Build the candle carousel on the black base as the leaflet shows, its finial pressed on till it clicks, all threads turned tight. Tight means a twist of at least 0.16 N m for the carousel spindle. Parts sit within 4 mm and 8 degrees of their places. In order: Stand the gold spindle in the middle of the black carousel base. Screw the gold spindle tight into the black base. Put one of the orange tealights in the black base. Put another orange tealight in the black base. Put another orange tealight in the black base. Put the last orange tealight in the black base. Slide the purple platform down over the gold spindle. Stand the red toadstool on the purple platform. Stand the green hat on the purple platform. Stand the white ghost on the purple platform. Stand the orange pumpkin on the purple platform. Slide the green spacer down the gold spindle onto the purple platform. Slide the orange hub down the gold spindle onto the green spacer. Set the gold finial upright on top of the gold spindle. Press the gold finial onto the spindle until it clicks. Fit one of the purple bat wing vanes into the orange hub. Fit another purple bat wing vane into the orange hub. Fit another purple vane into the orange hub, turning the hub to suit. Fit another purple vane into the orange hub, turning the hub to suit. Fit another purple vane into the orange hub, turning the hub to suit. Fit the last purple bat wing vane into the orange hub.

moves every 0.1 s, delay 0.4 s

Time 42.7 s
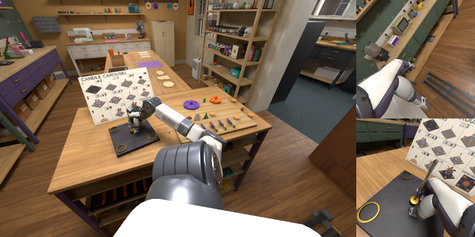C537 R436633400477593470421500561021t515521624i515572626m506543574r490541565l478540558e531605352 L362583175500600500599500484096t515512623i521394624m504394625r487393622l472396602e430580116 E419537

R498498501500464501500
R498499500500469500500
R499499499500472500500e458481508
R499499500500475501500
R499499500500481500500
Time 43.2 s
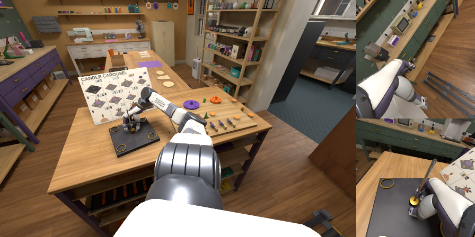C537 R435633400504592461401498485021t515521624i515572626m506543574r490540566l479539559e510592365 L362583175500600500599500484096t515512623i521394624m504394625r487393622l472396602e430580116 E419537

R498500499500490500500
hold
hold
Rt500503500i500496500
Rt500504500i500494500
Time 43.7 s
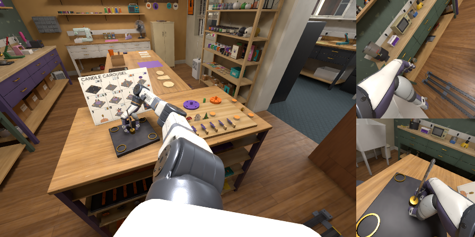C537 R435633400517592465413497450021t515521624i515572626m506543574r490540566l479539559e492586367 L363583175500600500599500484096t515512623i521394624m504394625r487393622l472396602e430580116 E419537

Rt500504500i500494500
R500500500t500504500i500494500
Ri500494500
Rt500498500i500494500
Rt501505499i501493498m500500499
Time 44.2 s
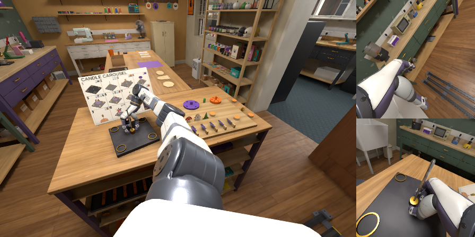C537 R435633400517592465414497450015t515525624i515567626m506543574r490540566l479539559e492586367 L362583175500600500599500484096t515512623i521394624m504394625r487393622l472396602e430580116 E419537

Rt501513497i502486495m500500497r500500498l500500498
Rt502521494i504480492r500500497l501500497
R501500501500506500500m500500497r500500497
R501500501500515500500i503480493m500500497r500500497l501501498
R502500500500523500500m500500497r500500497l501500498e541512499
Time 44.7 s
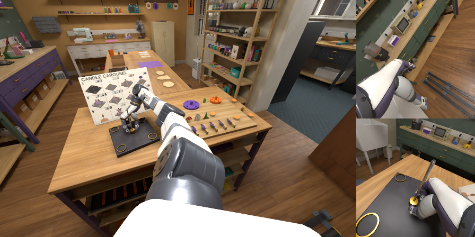C537 R435633400517592465413497450013t515526624i515564626m507543573r490540565l478539559e492586367 L362583175500600500599500484096t515512623i521394624m504394625r487393622l472396602e430580117 E419537

R502500500500527501500m500500497l500500498e543521493
R502500501500529501500m500500497r500500497l500500498e540525488
R502501500500533500500
R502501500500541500500m500500497r500501497l500501498
R503501500500548501500
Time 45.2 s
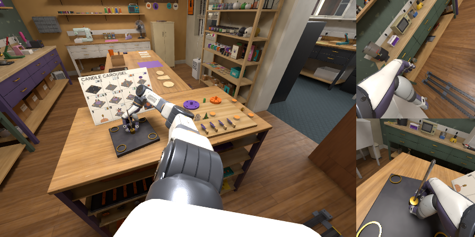C537 R435632400507592462403498475011t514527624i515563625m507544568r490540561l479540555e506591366 L362583175500600500599500484096t515512623i521394624m504394625r487393622l472396602e430580116 E419537

R504501499500550501500e542528469
R504501498500550501500t503520494i503481493m500501498r499501499l500501498e532526469
R503501498500550500500e521525471
R502501497500550500500
R501501496500552500500r500502499
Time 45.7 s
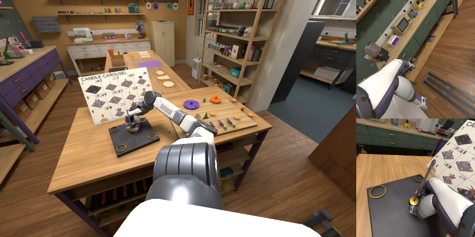C537 R435633401480592467412497547011t514527624i515563625m507544565r490541557l479541552e528604354 L362582175500600500599500484096t515512623i521394624m504394625r487393622l472396602e430580117 E419537

R501501496500554501500
R500501496500556501500
R499501496500556500500
R498500497500554500500
R498500497500551500500
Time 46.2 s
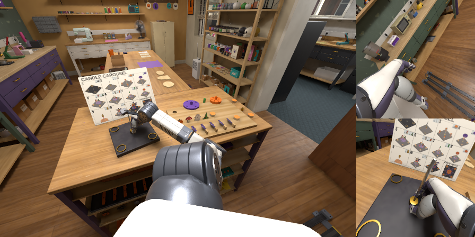C537 R436633400461592496481496598012t515527624i515563625m507545563r490543556l478542551e530617342 L362583175500600500599500484096t515512623i521394624m504394625r487393622l472396602e430580116 E419537

R498500497500542499500
R498500498500531499500
R498500499499518499500
hold
hold
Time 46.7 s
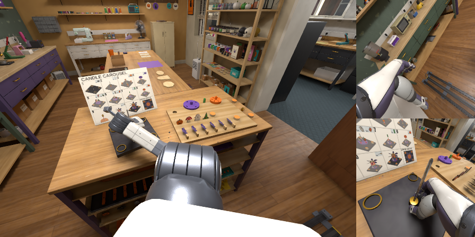C537 R437633400471591529565496576012t515527624i515563625m507545563r490543556l478542551e503626337 L363583175500600500599500484096t515512623i521394624m504394625r487393622l472396602e430580117 E419537

hold
hold
R500500500t502512497i502488496
R500500500500498500500t500502500i500498500
R501500500499491500500t500498500i500502500e513498504
R501500501499482499500t500496500i500503500
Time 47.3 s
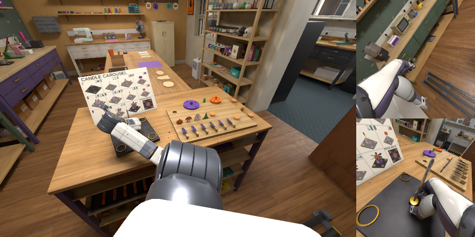C537 R436633400476592533576496565012t514527624i515563625m507545563r490543556l478542551e496626336 L362583175500600500599500484096t515512623i521394624m504394625r487393622l472396602e430580116 E419537

R501500502498468499500t500494500i500507500m500500502r500499501l500499501
R501500502498457499500t500494500i500507500m500499505r500499502
R502500503498450500500t501498500m500500506r500498506l501498505e557488507
R501499503498446500500t501501500i500501499m499500506r500499504l501499504
R500499503499444500500m499500506r500497504
R500500503499444501500r500498503l501499503
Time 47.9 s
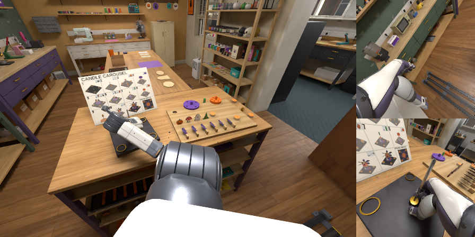C537 R436633400469593521551497586020t514522624i515570626m507545564r490542557l478541551e511625338 L362583175500600500599500484096t515512623i521394624m504394625r487393622l472396602e430580116 E419537

R499500504499445501500r500499503
R498499504500447502500m500500502l500499503
R498499504500447502500r500501501e493472526
R497499503499447502500r500501501e477475528
R496499502499448502500r500501501l500501501
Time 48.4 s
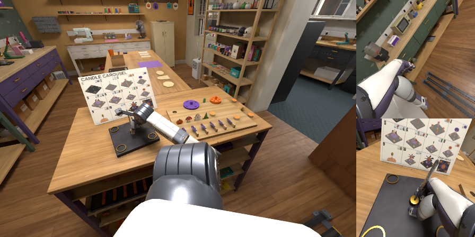C537 R436633400467593485460500592021t515521624i515572625m506544573r490539563l479539557e532612346 L362583175500600500599500484096t515512623i521394624m504394625r487393622l472396602e430580116 E419537

R496499501499449502500
R497499501500454501500r500500501
R498498501500462501500
R498499500500467501500
R498499500500471500500e455481508
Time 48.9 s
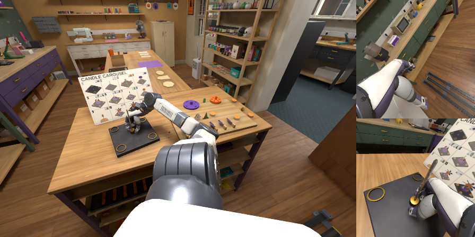C537 R436633400490592463403499523021t515521624i515572625m506543574r490540565l479539559e520598360 L362583175500600500599500484096t515512623i521394624m504394625r487393622l472396602e430580116 E419537

R499499500500474500500
R499499500500481500500
R499500499500490500500
hold
hold
